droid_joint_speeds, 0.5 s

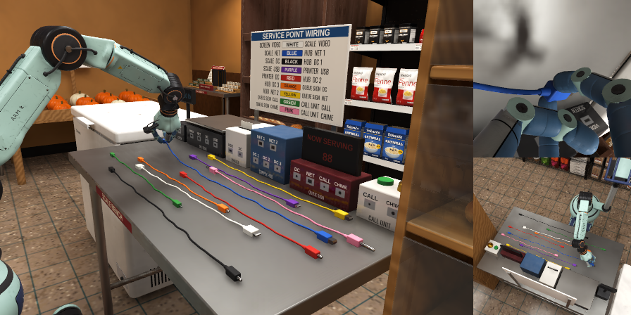R joints -11 18 84 38 55 -86, 571 238 847, 14 57 -81, 18 79 59, 21, tips 0 29 102, 13 3 143, -13 3 143. Torso joints 30. Base. Camera 40 -943 1153, 56 78 -28, 81 -59 1

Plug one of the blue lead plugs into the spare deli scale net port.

[-0.05, -0.20, 0.23, -0.14, -0.45, 0.69, 0.96, 0.000, 0.000, 0.000, 0.000, 0.000, 0.000, 0.000, 0.000, 0.000, 0.000, 0.000, 0.000, 0.000]
